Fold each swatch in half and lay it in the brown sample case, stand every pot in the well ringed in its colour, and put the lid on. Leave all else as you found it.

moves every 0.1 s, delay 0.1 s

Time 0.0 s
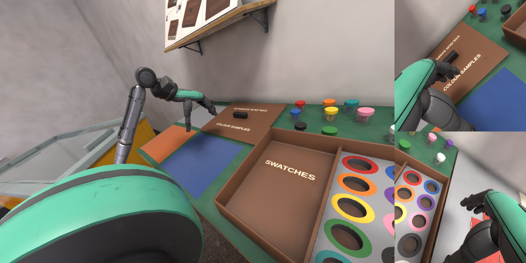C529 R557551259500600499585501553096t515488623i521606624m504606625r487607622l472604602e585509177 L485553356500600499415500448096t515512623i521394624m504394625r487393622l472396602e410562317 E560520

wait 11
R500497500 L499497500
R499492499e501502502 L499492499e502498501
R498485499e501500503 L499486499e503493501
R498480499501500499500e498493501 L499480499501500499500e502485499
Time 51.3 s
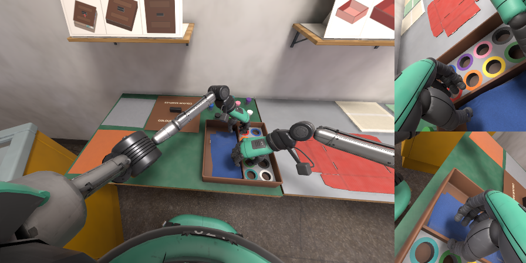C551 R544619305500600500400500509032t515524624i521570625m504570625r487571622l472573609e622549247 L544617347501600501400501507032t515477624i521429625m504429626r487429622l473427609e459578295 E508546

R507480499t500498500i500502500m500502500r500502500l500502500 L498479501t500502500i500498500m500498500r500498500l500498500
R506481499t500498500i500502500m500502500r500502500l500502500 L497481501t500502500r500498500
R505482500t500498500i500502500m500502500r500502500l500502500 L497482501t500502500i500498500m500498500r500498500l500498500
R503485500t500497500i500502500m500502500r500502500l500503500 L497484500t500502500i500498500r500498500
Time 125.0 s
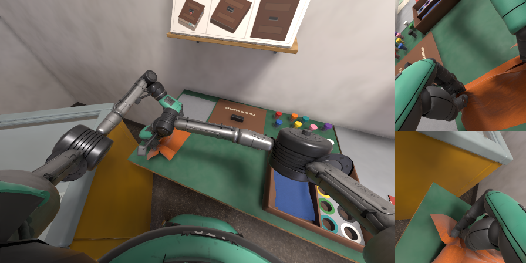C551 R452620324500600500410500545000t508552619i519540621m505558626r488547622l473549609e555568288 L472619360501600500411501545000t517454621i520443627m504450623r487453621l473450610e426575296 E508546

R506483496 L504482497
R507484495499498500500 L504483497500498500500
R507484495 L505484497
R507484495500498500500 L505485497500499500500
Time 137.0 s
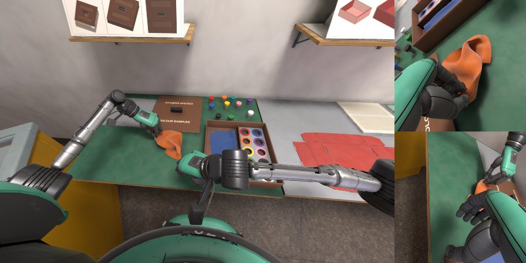C551 R493611288500600500418500557050t515514624i521579625m504579625r488580622l472582609e598570269 L447626348500600500400500509000t518455622i522443627m504450623r487453621l473451610e403583273 E508546

L505479496
L505478496
L505477496
L506476496
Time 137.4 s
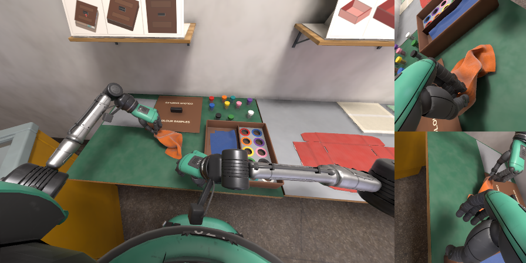C551 R493611288500600500418500557050t515514624i521579625m504579625r488580622l472582609e598570269 L449618347500600500400500509000t518455622i522443627m504450623r487453621l473451610e402582273 E508546

L506474495500500498500
L505474495
L505474495499500497500
L505473495499499496500
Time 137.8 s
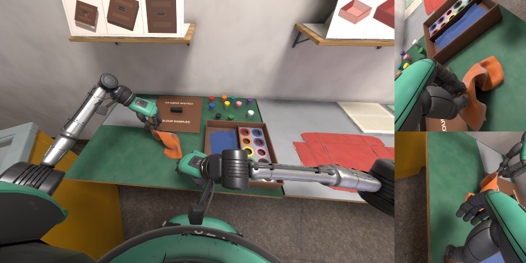C551 R493611288500600500418500557050t515514624i521579625m504579625r488580622l472582609e598570269 L451608345501600500400501509000t518455622i522443627m504450623r487453621l473451610e401580274 E508546

L505472494499500496500
L505473494500500496500
L505473494500500497500
L504474494499500497500
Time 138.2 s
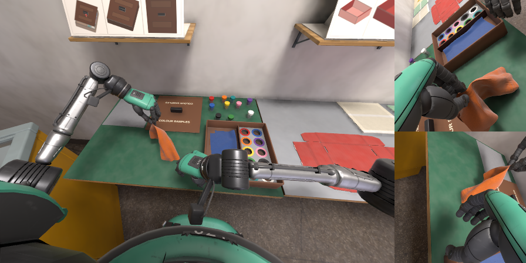C551 R493611288500600500418500557050t515514624i521579625m504579625r488580622l472582609e598570269 L453597342506600500401506509000t518455622i522443627m504450623r487453621l473451610e400579275 E508546

L504474494499500497500
L504475495499500496500
L504476495500500497500
L503477495500500497500
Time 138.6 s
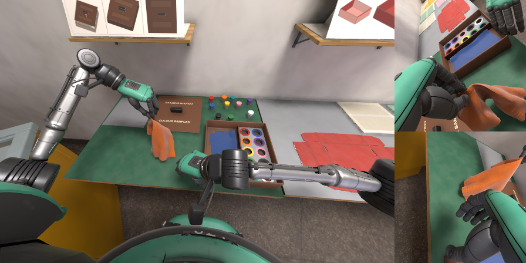C551 R493611288500600500418500557050t515514624i521579625m504579625r488580622l472582609e598570269 L455585339511599499401511509000t518455622i522443627m504450623r487453621l473451610e400577276 E508546

L503479495500500497500
L503481495499500497500e495492502
L502482495e491488501
L502483496500500498500e492489501
